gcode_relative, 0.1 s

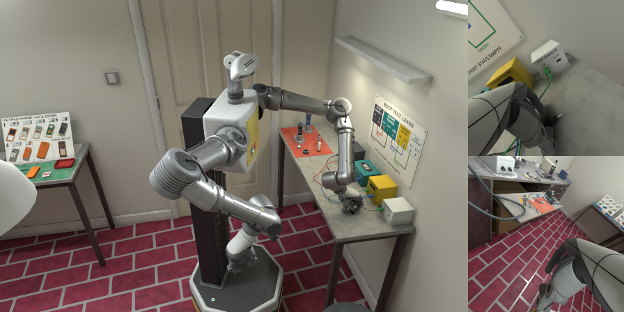R 205 -500 980, 14 8 -99, -77 -61 -16, 11, tips 17 31 122, 18 70 124, 7 47 80, -11 43 71. L 583 74 803, 4 0 -100, -87 -49 -4, 10, tips 17 -32 122, 18 -70 123, 7 -47 80, -11 -43 72. Base. Camera 416 -1202 1894, -26 81 -53, 96 27 -5

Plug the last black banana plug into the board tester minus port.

T1 G91 G1 X-0.5 Y0.2 Z0.3 A0.0 B0.0 C0.0 S11.4
T2 G91 G1 X0.0 Y0.0 Z0.0 A0.0 B0.0 C0.0 S9.8
T2 M100 (thumb) -0.2 -1.0 0.3
